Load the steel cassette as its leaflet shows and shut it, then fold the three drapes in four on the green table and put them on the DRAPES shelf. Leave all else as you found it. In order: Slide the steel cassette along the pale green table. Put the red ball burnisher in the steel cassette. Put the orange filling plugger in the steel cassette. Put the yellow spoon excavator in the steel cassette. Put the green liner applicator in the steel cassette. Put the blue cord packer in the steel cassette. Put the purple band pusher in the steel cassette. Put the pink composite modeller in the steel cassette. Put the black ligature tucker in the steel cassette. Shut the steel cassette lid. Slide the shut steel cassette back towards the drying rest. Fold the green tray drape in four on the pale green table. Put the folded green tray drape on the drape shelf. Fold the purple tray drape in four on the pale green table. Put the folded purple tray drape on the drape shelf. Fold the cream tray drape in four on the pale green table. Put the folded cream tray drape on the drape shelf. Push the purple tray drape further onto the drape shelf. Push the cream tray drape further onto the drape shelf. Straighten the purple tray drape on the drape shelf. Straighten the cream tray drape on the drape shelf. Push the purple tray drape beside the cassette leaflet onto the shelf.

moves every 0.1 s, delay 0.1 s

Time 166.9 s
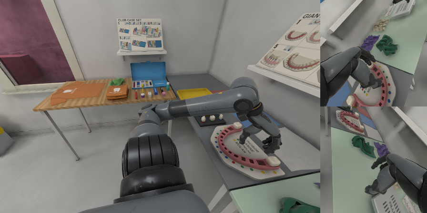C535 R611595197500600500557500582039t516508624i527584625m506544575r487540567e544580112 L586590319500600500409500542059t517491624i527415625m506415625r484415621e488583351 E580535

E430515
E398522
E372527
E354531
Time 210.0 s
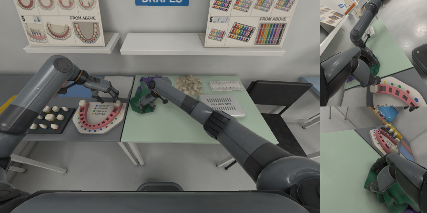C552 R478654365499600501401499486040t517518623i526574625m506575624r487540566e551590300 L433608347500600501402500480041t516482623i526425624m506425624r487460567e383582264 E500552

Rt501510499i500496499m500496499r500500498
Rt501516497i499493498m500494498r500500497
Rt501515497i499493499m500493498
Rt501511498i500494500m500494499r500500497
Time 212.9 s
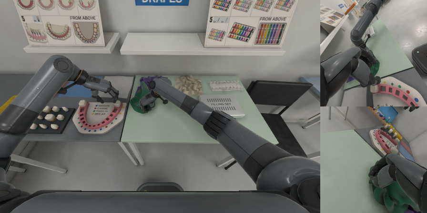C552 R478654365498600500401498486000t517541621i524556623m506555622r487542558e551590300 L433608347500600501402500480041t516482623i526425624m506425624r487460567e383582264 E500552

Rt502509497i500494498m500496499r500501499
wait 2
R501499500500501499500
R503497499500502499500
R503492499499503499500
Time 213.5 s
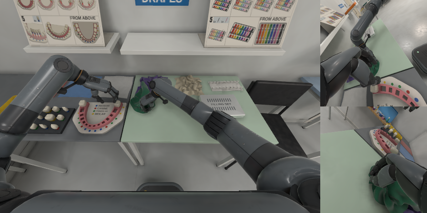C552 R478654365499600501401499487000t517541622i524556624m506555623r486543557e552590300 L433608347500600500402500480041t516482623i526425624m506425624r487460567e383582264 E500552

R503487498499503499500m500496498
R503482498500503499500
R504480498500503499500
R505478498500502500500
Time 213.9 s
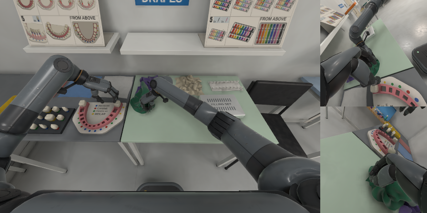C552 R479649364500600500400500491000t517542622i524556624m506555623r486543557e556591299 L433608347500600500402500480041t516482623i526425624m506425624r487460567e383582263 E500552

R505478498
R505478498500501500500
R505478498t501509497
R506479498
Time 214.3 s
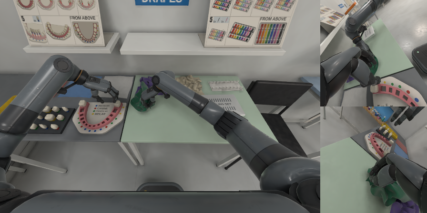C552 R481639364500600500400500494000t517542622i524556624m506555623r486543557e561590299 L433608347500600500402500480041t516482623i526425624m506425624r487460567e383582263 E500552

R505478498499500500500
R505478498499501500500i499494498
R505478498
R505478498
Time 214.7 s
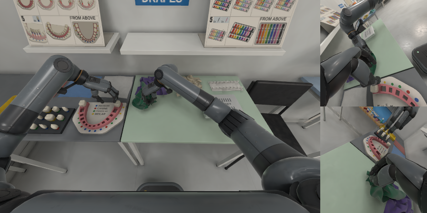C552 R484629363501600500400501494000t517542622i524556624m506555623r486543557e565588300 L433608347500600500402500480041t516482623i526425624m506425624r487460567e383582263 E500552

R505478498m500495498
R505478498500501500500
R505478498
R505478498
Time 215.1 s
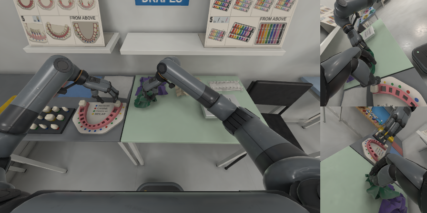C552 R486620362501600500400501495000t517542622i524556624m506555623r486543557e568586301 L433608347500600500402500480041t516482623i526425624m506425624r487460567e383582263 E500552

R505479498
R505478498
R505478498499501500500
R505478498
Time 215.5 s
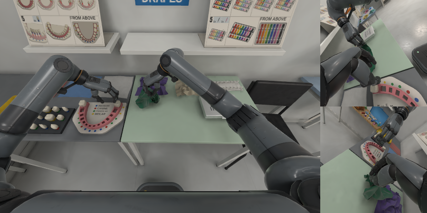C552 R488610361501600500400501496000t517542622i524556624m506555623r486543557e571584302 L433608347500600500402500480041t516482623i526425624m506425624r487460567e383582263 E500552

R505478498
R505478498
R505478498500501500500
R505478498
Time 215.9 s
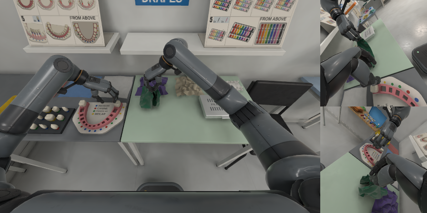C552 R491601360500600500400500497000t517542622i524556624m506555623r486543557e572581303 L433608347500600500402500480041t516482623i526425624m506425624r487460567e383582263 E500552

R505478498
R505478498
R505478498500501500500e505489503
R505478498
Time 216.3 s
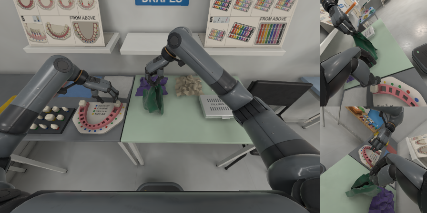C552 R493591359500600500400500498000t517542622i524556624m506555623r486543557e574577304 L433608347500600500402500480041t516482623i526425624m506425624r487460567e383582263 E500552

R505478498
R505478498
R505478498
R505478498499501500500
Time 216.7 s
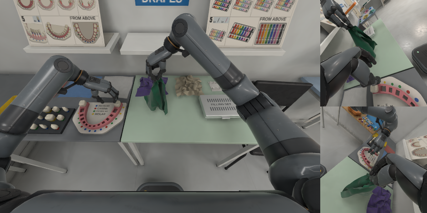C552 R495581358501600500400501498000t517542622i524556624m506555623r486543557e575573305 L433609347500600500402500480041t516482623i526425624m506425624r487460567e383583263 E500552

R505478498
R506478498
R506478498
R505478498500501500500
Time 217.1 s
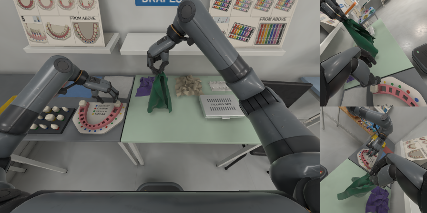C552 R497572357500600499400500499000t517542622i524556624m506555623r486543557e576569307 L433609347500600500402500480041t516482623i526425624m506425624r487460567e383583263 E500552

R505478498
R505478498
R505478498
R505478498500501500500
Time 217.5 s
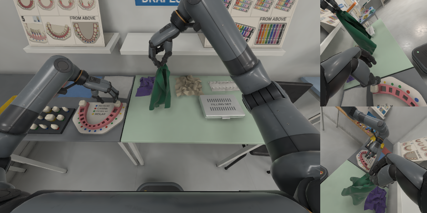C552 R500562356500600500400500500000t517542622i524556624m506555623r486543557e576564308 L433609347500600500402500480041t516482623i526425624m506425624r487460567e383583263 E500552

R505480498
R503487499
hold
hold
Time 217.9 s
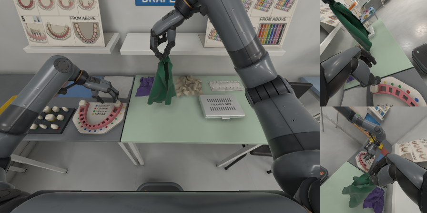C552 R501554356500600500400500501000t517542622i524556624m506555623r486543557e576560309 L433609347500600500402500480041t516482623i526425624m506425624r487460567e383583263 E500552

hold
R500498499
R502490498
R505482498
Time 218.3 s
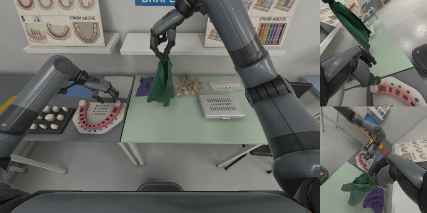C552 R501554355500600499400500501000t517542622i524556624m506555623r486543557e576560309 L433609346500600500402500480041t516482623i526425624m506425624r487460567e383583263 E500552

R505478498500501500500
R505478498
R505478498e504481501
R505478498e508478499
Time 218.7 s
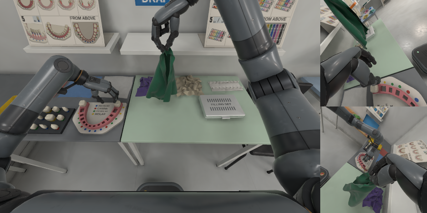C552 R503545355500600499400500502000t517542622i524556624m506555623r486543557e576555310 L433609347500600500402500480041t516482623i526425624m506425624r487460567e383583263 E500552

R506478498500501500500e506480499
R506478498e501482500
R505478498500501500500e502482499
R505478498e505480497
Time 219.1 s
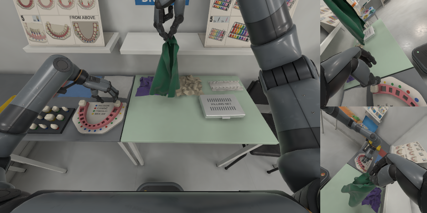C552 R506536354501600499400501502000t517542622i524556624m506555623r486543557e578546310 L433608347500600501402500480041t516482623i526425624m506425624r487460567e383582264 E500552

R505478498e502481498
R505477498500501500500e500484498
R505478498e499485498
R505478498e500482497
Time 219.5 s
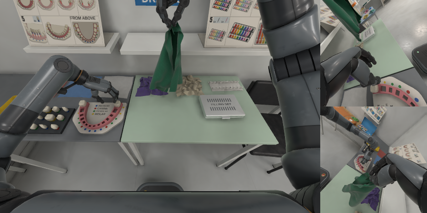C552 R508526353500600499400500503000t517542622i524556624m506555623r486543557e578538309 L433609347500600500402500480041t516482623i526425624m506425624r487460567e383583263 E500552

R505478498e502479495
R506478498500501500500
R506478498
R505478498e498482496
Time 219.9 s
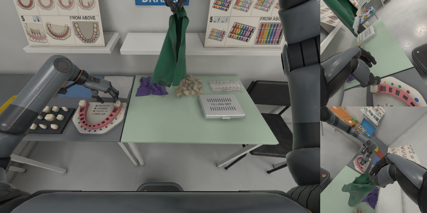C552 R510516352501600499400501504000t517542622i524556624m506555623r486543557e578529307 L433608347500600500402500480041t516482623i526425624m506425624r487460567e383582263 E500552

R505478498e500478493
R505478498501501500500e499480494
R505478498e495483496
R505478498e496481494
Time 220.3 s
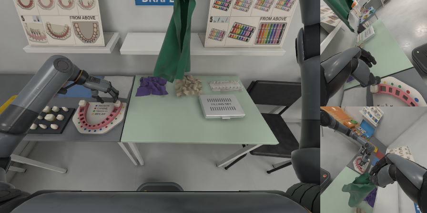C552 R512507351500600500400500505000t517542622i524556624m506555623r486543557e578521305 L433608346500600500402500480041t516482623i526425624m506425624r487460567e383582263 E500552

R506478498500501500500e497479492
R506477498e494481493
R505477497e491483495
R505478497e490484495
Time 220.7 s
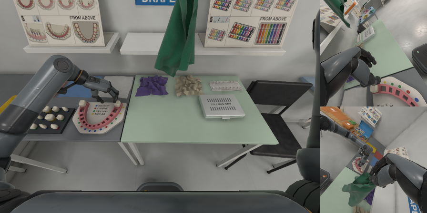C552 R515497350500600500400500506000t517542622i524556624m506555623r486543557e575513303 L433608347500600500402500480041t516482623i526425624m506425624r487460567e383582263 E500552

R505478498500501500500e490481493
R505479498e491479490
R505478498
R506477498
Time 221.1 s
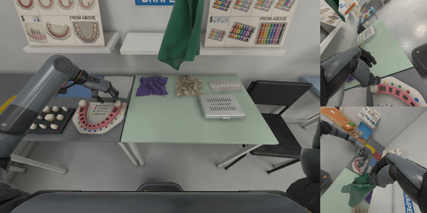C552 R517488349500600500400500507000t517542622i524556624m506555623r486543557e571505299 L433608346500600500402500480041t516482623i526425624m506425624r487460567e383582263 E500552

R505478498500501499500
R504480498e478473483
R503483499e473466474
R504485498e472471475
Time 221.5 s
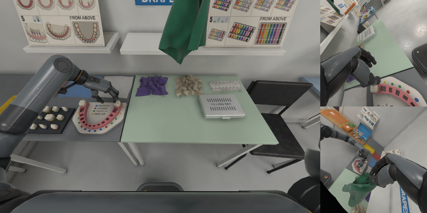C552 R519479348501600499400501507000t517542622i524556624m506555623r486543557e562495294 L433608346500600500402500480041t516482623i526425624m506425624r487460567e383582263 E500552

R504489497502501501500e480483484
Re491494493
R502500501e497498498
Re500499500
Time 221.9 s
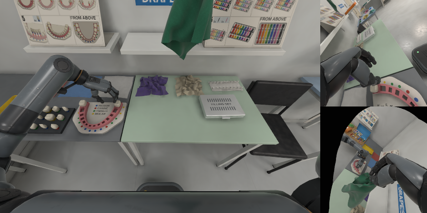C552 R520474348500600501400500508000t517542622i524556624m506555623r486543557e554487287 L433608347500600500402500480041t516482623i526425624m506425624r487460567e383582264 E500552

Re501500501
hold
hold
hold
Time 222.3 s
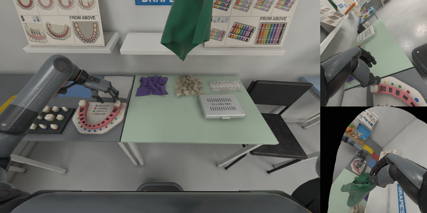C552 R520474348500600500400500508000t517542622i524556624m506555623r486543557e554487287 L433608347500600500402500480041t516482623i526425624m506425624r487460567e383582263 E500552

hold
hold
hold
hold
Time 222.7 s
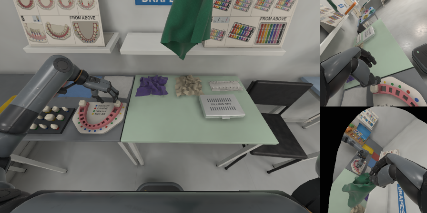C552 R520474348500600500400500508000t517542622i524556624m506555623r486543557e554487287 L433608346500600500402500480041t516482623i526425624m506425624r487460567e383582263 E500552

hold
hold
hold
hold
hold
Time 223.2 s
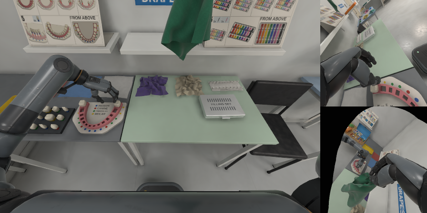C552 R520474348500600500400500508000t517542622i524556624m506555623r486543557e554487287 L433608347500600500402500480041t516482623i526425624m506425624r487460567e383582263 E500552

hold
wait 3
R500503501 L503499500499498498500
R499509501 L506499500498496496500i500499500
R500516503 L509499500497494495500t501496500i500501500m500502500r500500499
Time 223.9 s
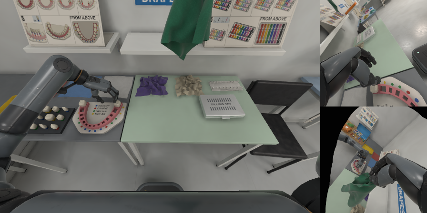C552 R520475348500600500400500508000t517542622i524556624m506555623r486543557e556487287 L434608347501600500402501479041t516482623i526425624m506425624r487460567e383583263 E500552

R501520504 L513498500496493493500t500499500m500501500r500501500
R499525505 L516498500495491490500t501495500i500502500m500503500r500500499
R497529505499500500500 L517498500494488489500t500500501i500500501m500501500r500500501
R497531505e525510500 L518498499493487488500
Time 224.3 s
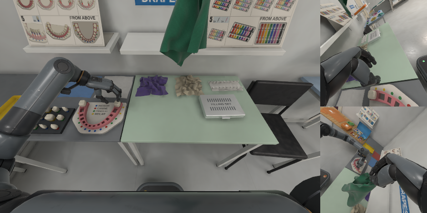C552 R519483350501600500400501508000t517542622i524556624m506555623r486543557e569491288 L439607346513599495406510468037t517480623i526426624m506426624r487460566e384585263 E500552

R498531505e523509499 L519498499493488488500t500501500
R499531505e520511500 L519498499493488488500i500501500
R498531505e517512501 L519498499493488488500
R498531506e515511501 L519498499494488488500
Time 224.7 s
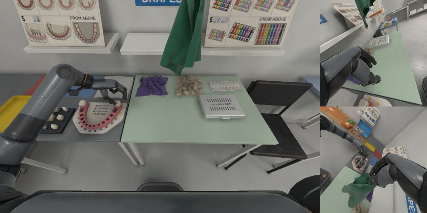C552 R519497352501600500400501508000t517542622i524556624m506555623r486543557e579496289 L448607346531594488416522450037t517480624i526426625m506427624r487460567e386590260 E500552

R498531506e513510501 L519498499494487488500
R497531505e512510501 L519499499493487488500
R498530504e510510501 L519499499493488488500i500501499r500500499
R498530505e509510501 L519498499494488488500t500499500
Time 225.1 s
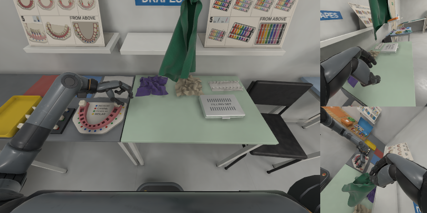C552 R517511355501600500400501508000t517542622i524556624m506555623r486543557e585500289 L457606346550586487432529432037t517480623i526426625m506427624r487460567e389596255 E500552

R498531506e508510502 L519498498494488488500t500501500i500501500
R498531505e508509502 L519499498493488488500t500496500i500502500m500502500
R498531505e507509502 L520499498493487487500t500499500i500501500m500501500
R498531505e506509503 L520498498494487488500t500494500i500502500m500503500
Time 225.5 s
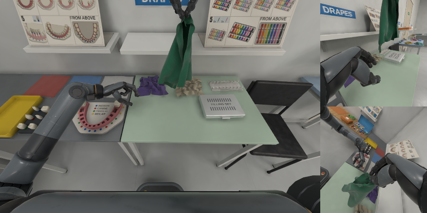C552 R516524357501600500400501508000t517542622i524556624m506555623r486543557e589504290 L466605345567574490452532419035t517479623i526428625m506427624r487460566e392601250 E500552

R498531505e505509503 L520498498494488488500t500501500i500499500m500500501
R498531505e504509503 L520499498494488488500t500501500m500500501
R498530505e504509503 L520499498493488488500t500502500i500499500m500499500
R498526505e503508503 L520499498493488488500m500500499
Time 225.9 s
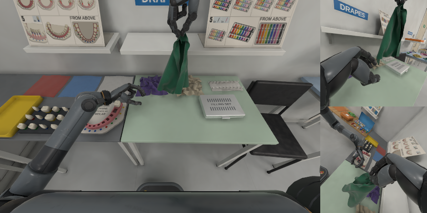C552 R515538359501600499400501508000t517542622i524556624m506555623r486543557e591508291 L475604345580560497474531408032t517477623i526428624m506428625r487460566e398607244 E500552

R499522504e502507503 L520499498494487488500i500499500m500501499
R499516502e501505502 L520498498494487488500i500501500
R499511501 L521498497493488488500t500499500
R500506500 L521498497493488488500t500496500i500502500m500501500
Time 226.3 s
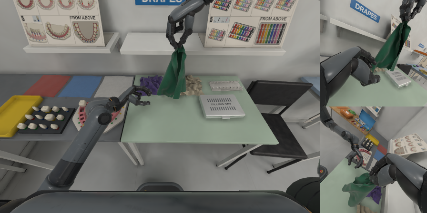C552 R515548361501600500400501508000t517542622i524556624m506555623r486543557e592511293 L484603344589544508497524403033t517478623i526428624m506429624r487460566e410615236 E500552

L520499498494487488500t500499500
L520499498494487488500t500496500i500502500m500502500e549509479
R500499500 L520499498494488489500t500501500i500499500m500499500e541504481
L518499498494489490500i500500501m500500501e534501485
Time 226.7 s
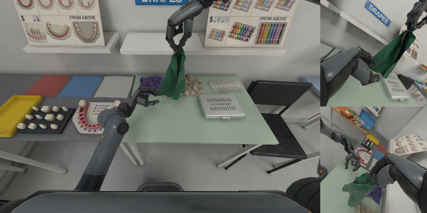C552 R515550361501600500400501508000t517542622i524556624m506555623r486543557e592512293 L493602344593529522519512403029t517475623i526430624m506430624r487460566e431621227 E500552

L515499499495491491500i500500501e530499487
L511499499497494494500i500501500e524499490
L507499499498495496500e517498493
L504499500m500500499
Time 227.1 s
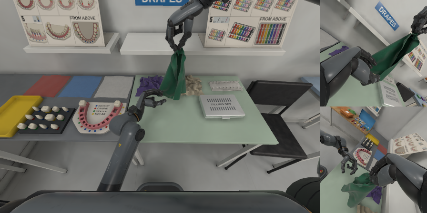C552 R515550362501600500400501508000t517542622i524556624m506555623r486543557e592512293 L500601343593519532532502405030t517476623i526430625m506430625r487460566e444621222 E500552

L501500500
hold
hold
hold
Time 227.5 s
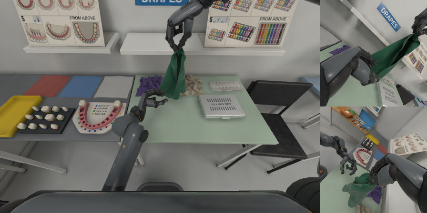C552 R515550362501600500400501508000t517542622i524556624m506555623r486543557e592512293 L501601343592517534535501406030t517476623i526430625m506430624r487460566e446621221 E500552

L502501501
L503502503e496501504
L505503504499500499500e494502507
L506505506e496502508
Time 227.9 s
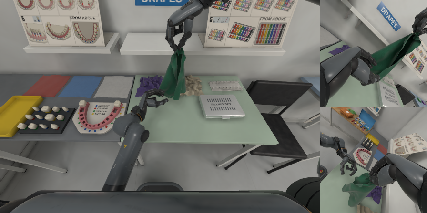C552 R515550362500600500400501508000t517542622i524556624m506555623r486543557e592512293 L502602344592517534535500406030t517476623i526430625m506430624r487460566e445621221 E500552

L508506507m500501500e496502510
L509507508m500499500e495502511
L510506508t500496500i500503500m500501500e496502512
L511506508t500499500i500501500e497501512
